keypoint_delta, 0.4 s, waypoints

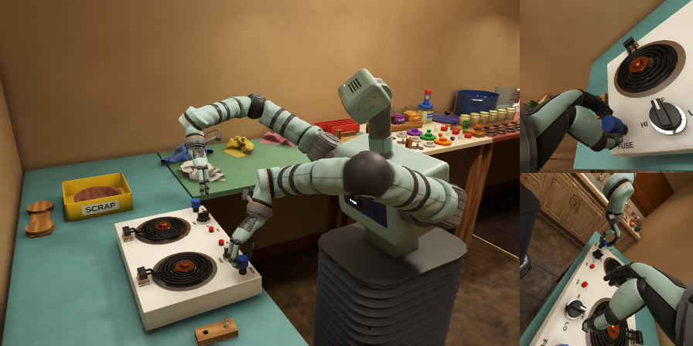R -168 479 1088, 0 100 -1, 21 -1 -98, 70, tips 12 -2 105, 20 81 106, 6 80 105. L -39 562 820, 0 100 0, 60 0 80, 32, tips 12 -16 104, 20 -61 105, 5 -61 105. Base. Camera 663, 0 37 93, 100 -1 0

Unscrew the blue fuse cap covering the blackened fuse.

R501500499499499500499500500t500500500m500500500 L500501499526499463475499540t500500500i500498500m500499500 B500500500
